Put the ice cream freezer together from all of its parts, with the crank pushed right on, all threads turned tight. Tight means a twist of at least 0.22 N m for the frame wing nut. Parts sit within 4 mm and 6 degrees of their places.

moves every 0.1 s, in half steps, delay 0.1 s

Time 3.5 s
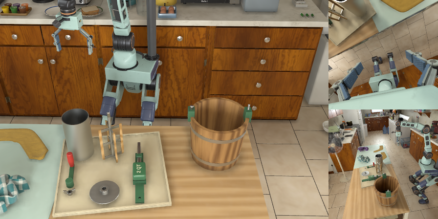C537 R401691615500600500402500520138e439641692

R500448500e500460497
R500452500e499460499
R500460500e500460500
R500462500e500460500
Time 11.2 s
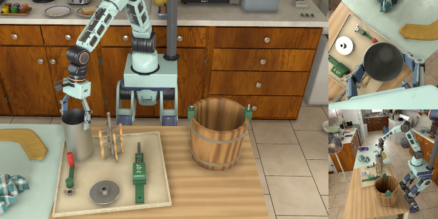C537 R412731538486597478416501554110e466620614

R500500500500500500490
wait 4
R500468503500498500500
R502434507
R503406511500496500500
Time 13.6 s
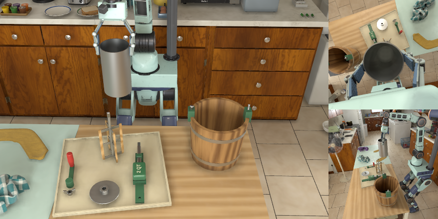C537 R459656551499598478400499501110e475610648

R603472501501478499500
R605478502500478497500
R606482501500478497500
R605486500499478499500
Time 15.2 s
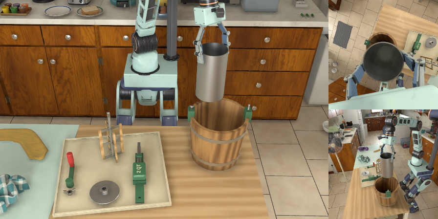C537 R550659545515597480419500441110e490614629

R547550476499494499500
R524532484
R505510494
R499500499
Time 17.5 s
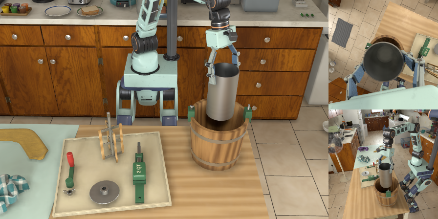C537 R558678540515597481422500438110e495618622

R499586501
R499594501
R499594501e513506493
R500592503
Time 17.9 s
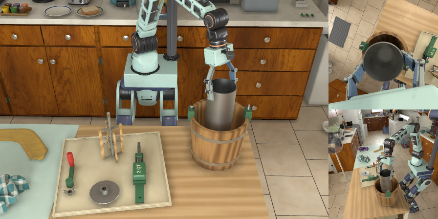C537 R558697540515597481422500438110e495618622

R500588503
R499584501
R497574500
R499552501
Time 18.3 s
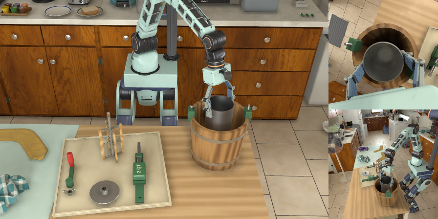C537 R558717540515597481422500438110e498620619

R499534501
R499524501
R499520501
R499512501
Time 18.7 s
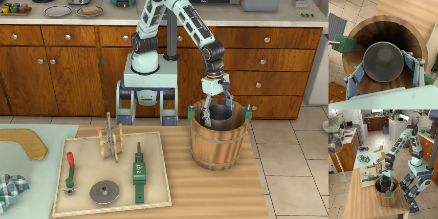C537 R558727540515597481422500437110e500622616

hold
hold
R499504501501500501517
hold
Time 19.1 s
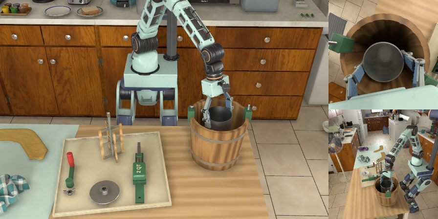C537 R558728540515597481422500437111e500622615

R500500500500500500500
hold
R497482503
R495454509
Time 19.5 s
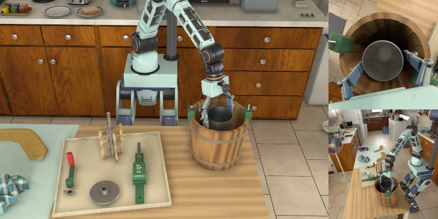C537 R558728540515597481422500437127e500622615

R488426513
R478414515
R461412515499502499500
R440420515499504499500
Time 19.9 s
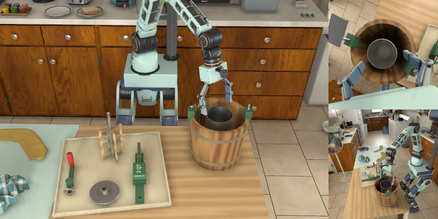C537 R554712543515597481422500438127e495618622

R420432510499504499460
R407444506496504499460
R401454506496506499460
R397462505496506499460
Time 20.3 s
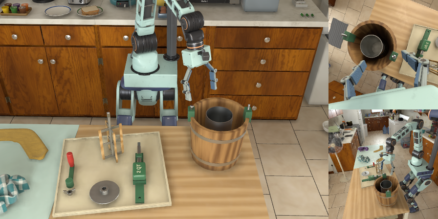C537 R536698545516596477420499440113e486612635

R397472502497506497460
R392478500497506497460
R391482499496506499467
R390484498496506499500
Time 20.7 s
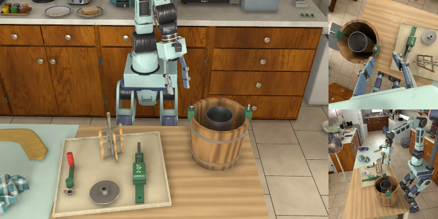C537 R513692546518595473417500444056e480610646

R390488498496506499500
R390492498496506499500
R388498496496506499500
R392500495496506499500
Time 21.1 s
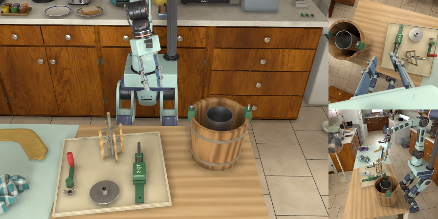C537 R489689546518593469415499447045e477610653

R389506495496506499500
R391510496496506499500
R391516493494506497500
R392522492494506497500
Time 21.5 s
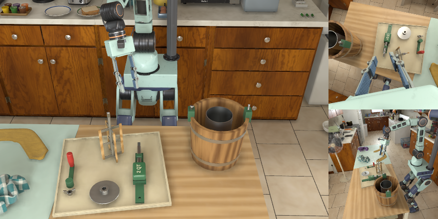C537 R465691545519592465413500451045e475610652

R405532490
R425544490499504499500
R452540490
R477522495
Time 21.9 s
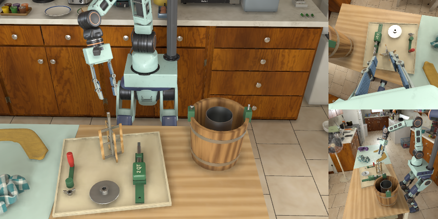C537 R446699543520591463412501453045e472611643

R494506497
R500502500
hold
hold
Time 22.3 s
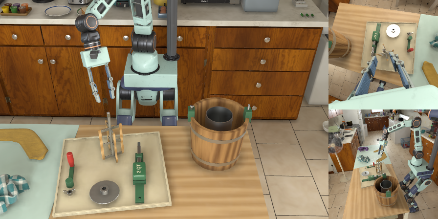C537 R444701542520591463411500454045e472611640

hold
hold
R501518490
R504536481499500501500
R506546476
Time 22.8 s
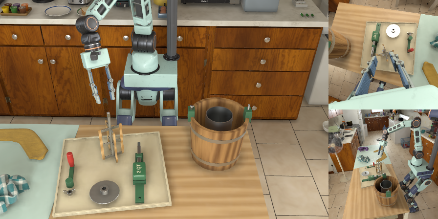C537 R444703541520591463411500454045e472611639

R508546477
R509546478
R509546481
R509540484
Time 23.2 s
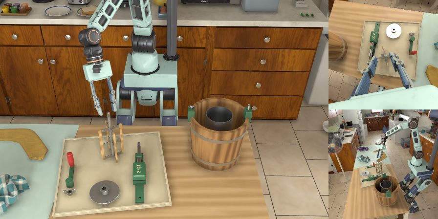C537 R446713536519591462411500453045e471613632

R507534487
R504520493
hold
hold
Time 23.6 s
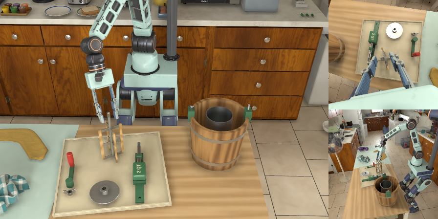C537 R447719533519590462411500454045e470614627

R500498500500500500460
R500500500500500500460
R500500500500500500460
R500500500500500500466
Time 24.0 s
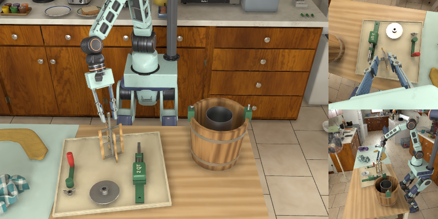C537 R447719533519590462411499454028e470614627

hold
hold
hold
hold
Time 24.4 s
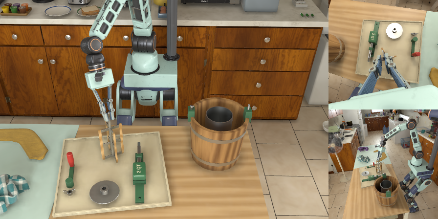C537 R447719533519590462411499454011e470614627

R503466500
R507430501
R520406502500504500500
R537400502500506500500
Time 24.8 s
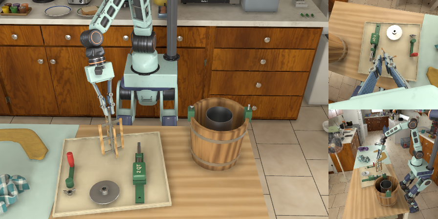C537 R448710534519591462411500454011e471613631

R551402501500508500500
R562408504500510500500
R571418504500512500500
R578420505499512499500
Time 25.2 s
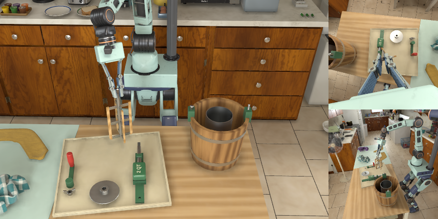C537 R460689534516591462408499461011e474611642

R582426506499512499500
R585430506501512499500
R589434504501512499500
R591438506499510499500
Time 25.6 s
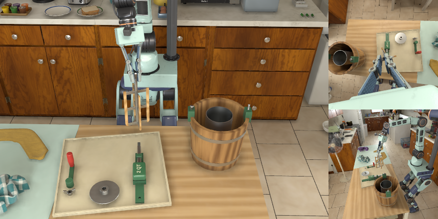C537 R478673536512591461405499470011e476610650

R592440507499510499500
R592444507501512499500
R596448506501512499500
R596452506499512499500
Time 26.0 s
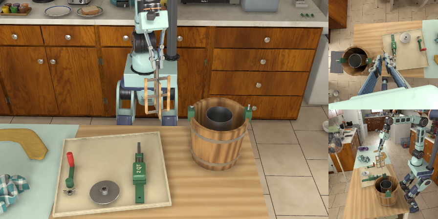C537 R498660537508591460402499479011e478610650

R598454507499512499500
R602458508499512499500
R603464507499510499500
R605468508499510499500
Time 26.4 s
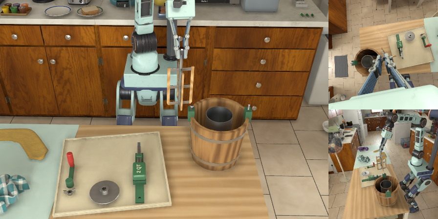C537 R520651539504591459401499488011e481610645

R605478508499512499500
R608488508499512499500
R605506508499510499500
R598526507499510499500
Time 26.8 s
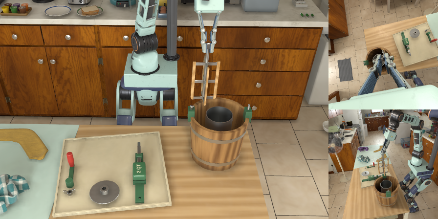C537 R544647540500591458400499497011e490613634

R574548506
R545560504500504497500
R517542502
R504516501
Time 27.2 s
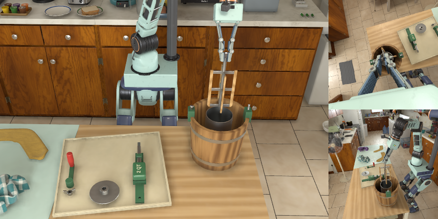C537 R558657541499591457400499502011e497616629

hold
R497500500
hold
hold
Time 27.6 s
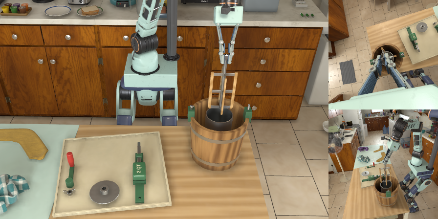C537 R558658541499591458400500502011e497616629

hold
R500510500501500501500
R500520497504502501500
R501526496
R500526497
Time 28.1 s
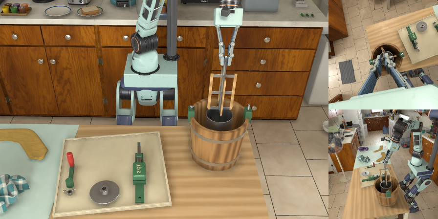C537 R558661541498591459400499502011e498616629

R497528500
R499528501
R499532501
R499538501
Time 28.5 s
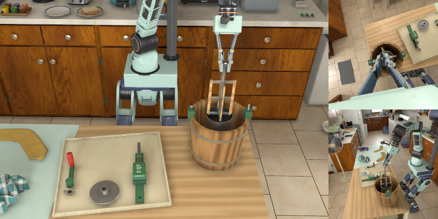C537 R558667540498591459400499502011e497616629

R499556501
R500576500
R500590500
R499592501
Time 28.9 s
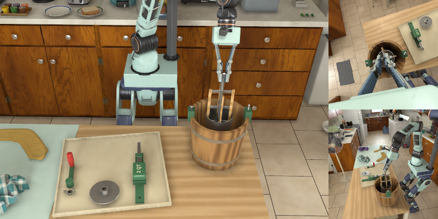C537 R558680540498591459400499502011e496616630

R500592503
R500588503
R500582503
R499570501
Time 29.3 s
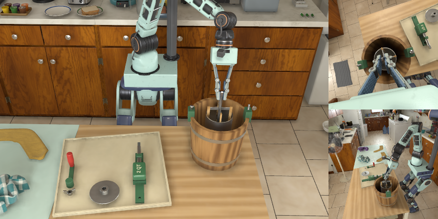C537 R558700540499591459400499502011e498616628

R499552501
R499532501
R499524501
R500522500
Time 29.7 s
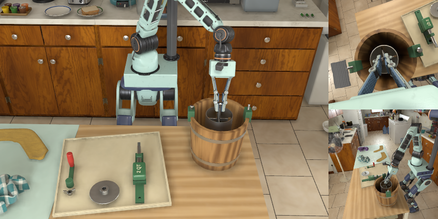C537 R558713540499591459400499502011e500618625

R500512500
hold
hold
hold
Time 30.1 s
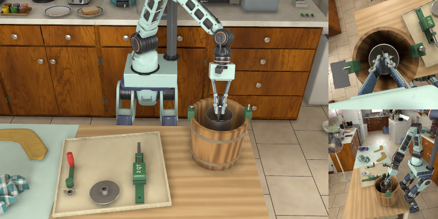C537 R558715540499591459400500502011e501618625

R500500500
R500500500501500501521
hold
hold
hold
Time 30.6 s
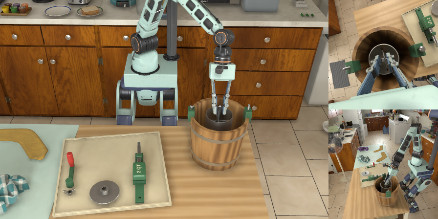C537 R558715540498591460400499502030e501618624

R500494503
R500472514
R499446524
R488430524
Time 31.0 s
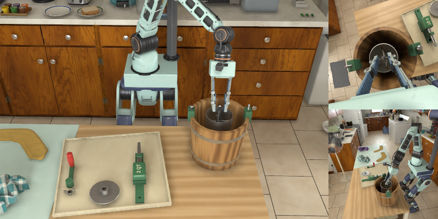C537 R558711542498591460400499502032e500618626

R469430515501502499500
R439454492
R416484470503502500528
R407508456506504500500
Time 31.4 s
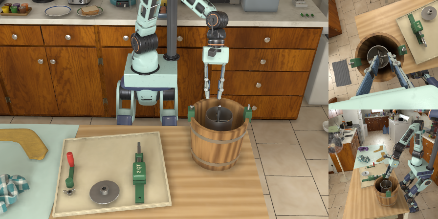C537 R548699544499592460400500503032e493614633

R407518453507504498500
R408520452506506500500
R408524452506506500500
R411528452506504500500
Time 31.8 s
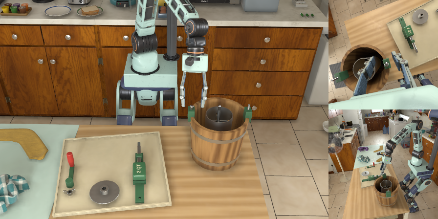C537 R528703533498594465400500507060e488614632

R414530452506504500500
R414530452504506498500
R411534452504506498500
R412534450506504500500
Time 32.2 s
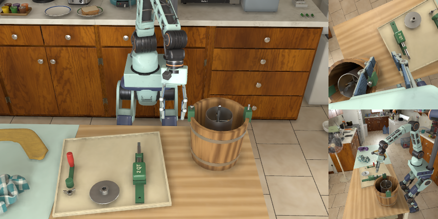C537 R508710523498595469401501510060e486615624

R415534450506504500500e491520451
R415538450504506501500
R415538450503506500500
R415540450504504498500
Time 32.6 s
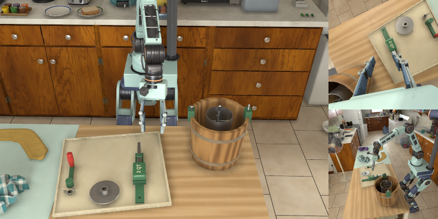C537 R490718512497596474401501514060e483620613

R415542450506504500500
R418544453504504501500
R421546453503506500500
R421548453504506498500
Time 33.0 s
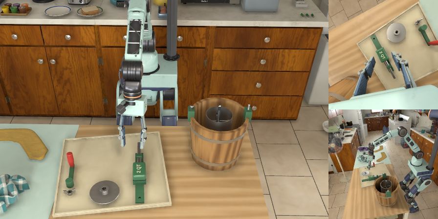C537 R471727501497597478401501517060e477628600

R424552453506504500500
R425558454504504501500
R431560457503504500500
R444562464
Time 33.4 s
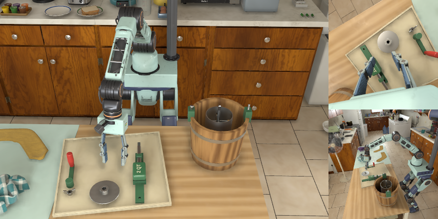C537 R454739491497598483402500521060e469641587

R460560473499502501500
R480538484
R493514493499500501500
hold
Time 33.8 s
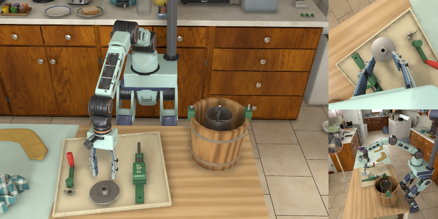C537 R447749485496598483402500522060e464653579

R500502500
hold
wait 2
R497518492
R495538482
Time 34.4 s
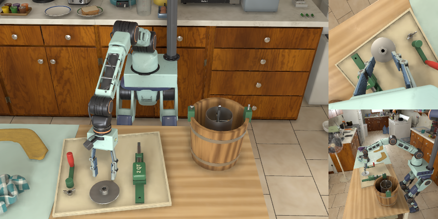C537 R447750485496598483402500522060e464653579

R495552482
R497550486
R498544490
R497538492
